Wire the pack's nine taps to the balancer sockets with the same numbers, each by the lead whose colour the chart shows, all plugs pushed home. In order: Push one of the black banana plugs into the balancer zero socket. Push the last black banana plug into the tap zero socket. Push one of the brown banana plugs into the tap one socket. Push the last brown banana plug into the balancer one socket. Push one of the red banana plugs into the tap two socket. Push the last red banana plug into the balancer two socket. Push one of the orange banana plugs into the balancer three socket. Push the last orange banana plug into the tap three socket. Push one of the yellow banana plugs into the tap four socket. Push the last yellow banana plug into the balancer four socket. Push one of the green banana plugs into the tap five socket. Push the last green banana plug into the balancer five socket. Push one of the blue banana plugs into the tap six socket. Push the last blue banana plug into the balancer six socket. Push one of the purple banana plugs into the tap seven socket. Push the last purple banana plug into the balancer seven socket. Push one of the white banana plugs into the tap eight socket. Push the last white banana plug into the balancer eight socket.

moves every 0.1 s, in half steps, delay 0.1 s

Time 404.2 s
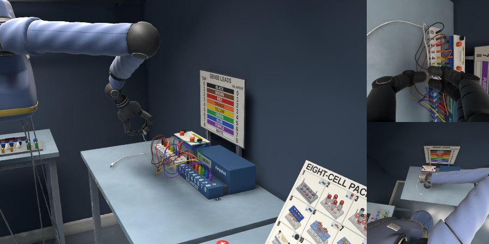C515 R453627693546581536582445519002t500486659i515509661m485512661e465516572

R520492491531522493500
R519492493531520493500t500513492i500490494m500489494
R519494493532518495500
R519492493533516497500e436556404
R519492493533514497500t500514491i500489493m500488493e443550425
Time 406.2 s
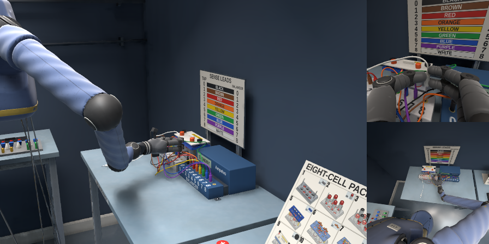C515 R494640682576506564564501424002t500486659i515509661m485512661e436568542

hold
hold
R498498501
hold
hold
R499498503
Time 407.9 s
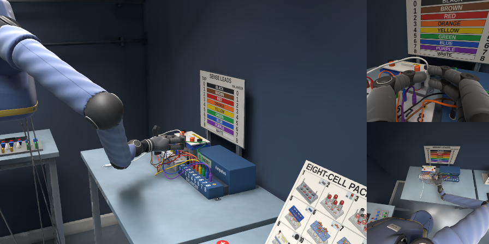C515 R497636684577506564564500423002t500486659i515509661m485512661e438567542

R512516510
R504528505
R499534503e502516516
R496534501e502516516
R491530499
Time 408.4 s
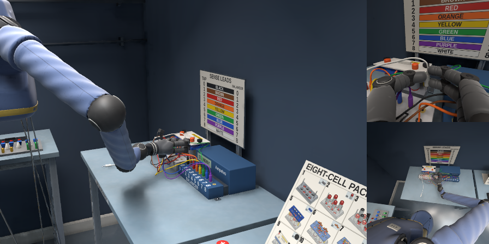C515 R501642686577506564564501423002t500486659i515509661m485512661e438570546

R485526495
R482520492
R481518490
R486516490
R487514492
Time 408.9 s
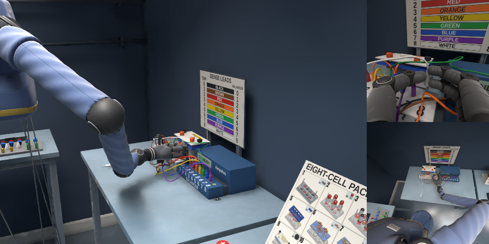C515 R498648685576506564564500423002t500486660i515508661m485512661e437573547

R488510496
R490508497
R496508499
R498508501
R498508501
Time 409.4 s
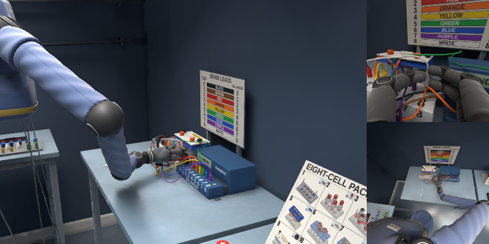C515 R497650684577506564564501423002t500486660i515509661m485512661e436575547

R498508501
hold
hold
R496498501e505494502
R496492499
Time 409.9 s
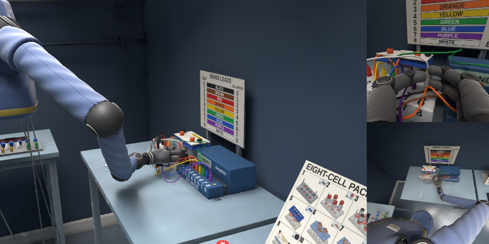C515 R497651684577506564564501423002t500486660i515509661m485512661e437575548

R495490498
R492494496
hold
R494498500
R496502501
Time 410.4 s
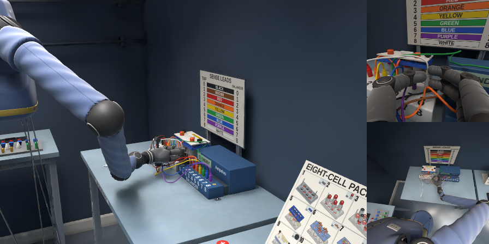C515 R496650684577506564564501423002t500486660i515509661m485512661e437574547

R499504503
R501506502
R501506502
R499504503
hold
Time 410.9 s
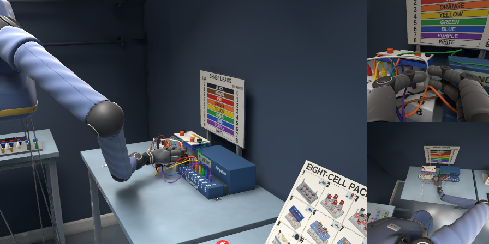C515 R497651684576506564564501423002t500486660i515509661m485512661e436575548

hold
R498504501
R498508501
R498510501
R498510501t500515490i500487492m500486493
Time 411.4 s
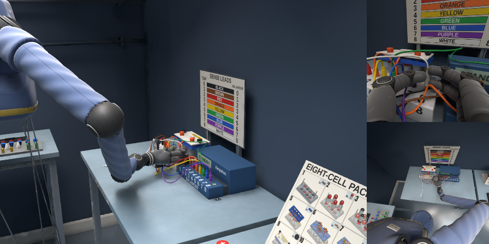C515 R497652684577506564564501423002t500486660i515509661m485512661e436576548

R498508501t500510493i500493494m500492495
Rt500499497i500504498m500502498
Rt500492500i500511499m500509499
Rt500490501i500513500m500510500
Rt500490501m500510501
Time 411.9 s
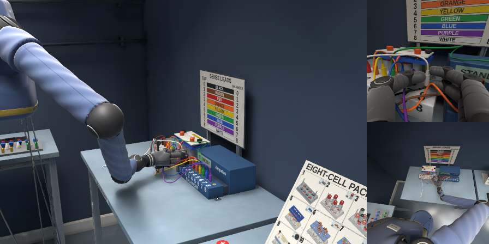C515 R497654684577506564564501423010t500482658i515514660m485516659e436576549

Rt500493500m500508501
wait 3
Ri500501500
Rt500501500
Rm500501501
R498498501t500501500
R493498498t500501500i500501500
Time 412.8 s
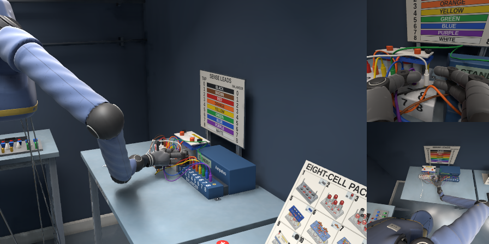C515 R497654684577506564564501423025t500475658i515522660m485523660e436577549

R487500494m500500501
R482500492t500501500m500499500
R477498489t500501501
R476498487e497496491
R478498487i500499500m500499500
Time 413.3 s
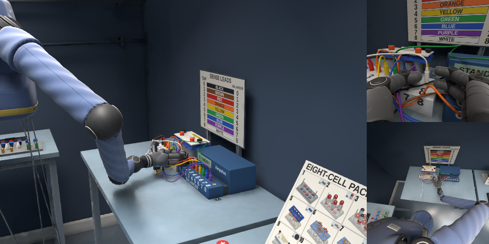C515 R494654682577506564564500423024t500477658i515522660m485523661e435577547

Rm500498499
R493498498
hold
hold
R492496507t500505499i500495500m500495500
R486494515
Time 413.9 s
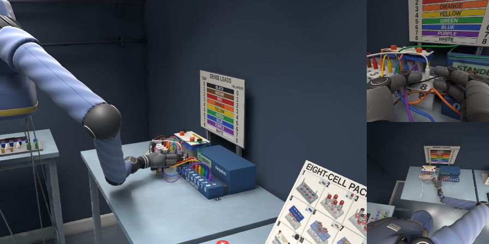C515 R492654681576506564564500423022t500477659i515521660m485522660e434576546

R482492526i500495500m500495500
R481492530t500503500i500495500m500495500
R488492532t500503500i500495500m500495500e507508521
R496494529t500503500i500495500m500495500
R505496526t500503500i500495500m500495500
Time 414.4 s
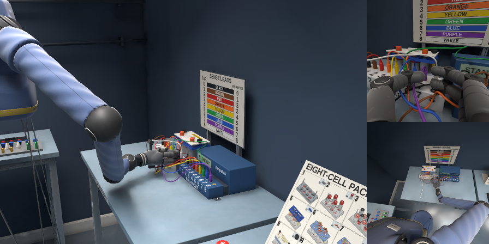C515 R488653686576506564564500423009t500483658i515514660m485515660e435579549

R505500520t500504500i500495500m500495500
R504496511t500504500i500495500m500495500
Rt500504500i500495500m500495500
Rt500504500i500495500m500495500
Rt500504500i500496500m500495500
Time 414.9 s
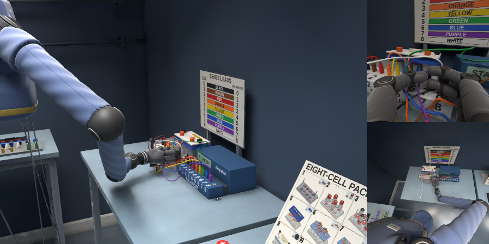C515 R490653690577506564564500423000t500489658i515507660m485508660e436580552

Rt500504500i500497500m500496500
Rt500504500
Rt500505500
Rt500501499i500497499m500498499
Rt500503497i500495497m500495497
